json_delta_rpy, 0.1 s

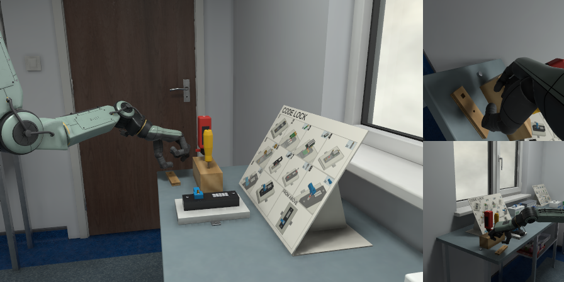R 610 186 55, 25 -29 -92, 97 9 24, 17, tips 23 31 129, 23 81 131, 8 52 89, -13 48 79. Base. Camera 193 -800 398, 47 85 -24, 87 -49 -1

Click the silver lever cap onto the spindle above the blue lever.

{"arm": {"position": {"x": 14.6, "y": 7.0, "z": -3.5}, "rotation": {"roll": -0.6, "pitch": 2.3, "yaw": 1.5}}}
